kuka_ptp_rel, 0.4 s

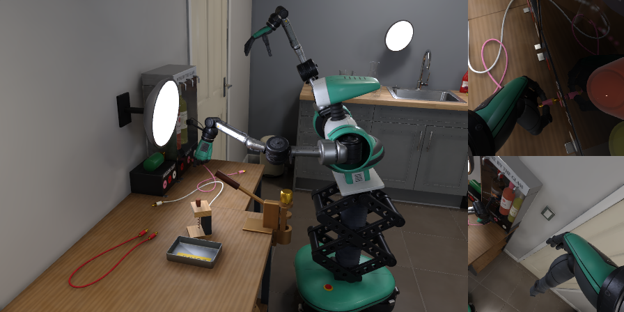R joints 167 28 -88 45 -84 113 -161, 482 -244 507, 0 0 -100, 100 0 0, 96, tips 15 -12 123, 21 106 124, 4 106 125, -13 107 122, -28 104 102. L joints 101 7 -63 43 54 -90 129, 758 63 35, 34 -54 -77, -7 -83 56, 0, tips 17 -36 106, 18 -58 108, 6 -45 62, -10 -43 56, -22 -42 51. Torso joints 130. Base. Camera 454 1703 720, 7 -93 -37, -100 -8 2

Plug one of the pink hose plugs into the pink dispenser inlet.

R: PTP_REL {A1 0.27, A2 -0.25, A3 0.01, A4 -0.51, A5 -0.07, A6 0.16, A7 -0.25}
L: PTP_REL {A1 -1.42, A2 4.92, A3 -2.81, A4 10.46, A5 -1.66, A6 2.58, A7 9.73}
SET_torso({t1 -1.1})
